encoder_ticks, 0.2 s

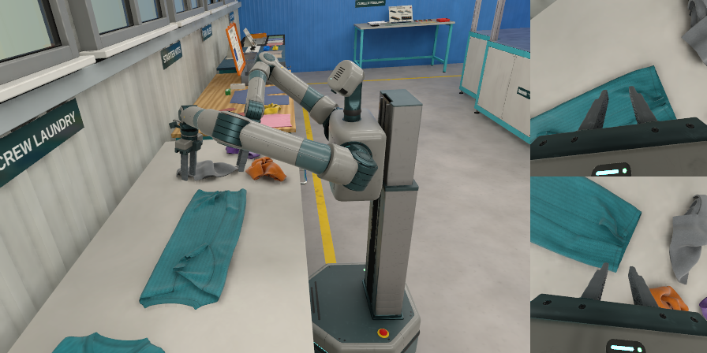R joints 128 30 -114 130 95 -69 81, 507 -111 940, 31 0 -95, 24 -97 8, 44. L joints 116 8 -111 74 110 -77 41, 707 -4 960, 17 0 -98, -34 -94 -6, 46. Torso joints 557. Base. Camera 286 1347 1632, 7 -89 -46, -100 -5 -6
3505,2389,753,3525,3128,1265,2970,44,3364,2141,786,2891,3304,1172,2513,46,557,0,0,2048

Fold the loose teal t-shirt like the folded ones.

3485,2368,736,3539,3081,1272,3078,44,3349,2100,772,2879,3310,1208,2622,46,558,0,0,2048
